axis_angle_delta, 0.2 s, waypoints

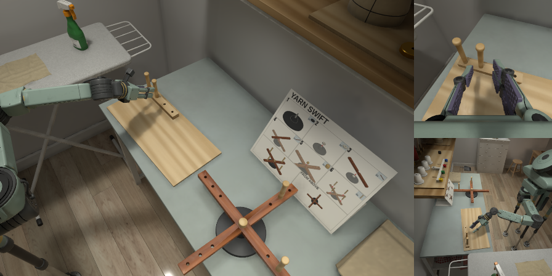R 841 164 126, 77 10 -63, 13 -99 0, 40. Base. Camera 322 -614 983, 46 39 -80, 65 -76 0

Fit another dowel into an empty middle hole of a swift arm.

position: 1.7 0.8 -1.3; rotation: 0.04 -0.01 1.00 1.3
base: 0.0 0.0 0.0
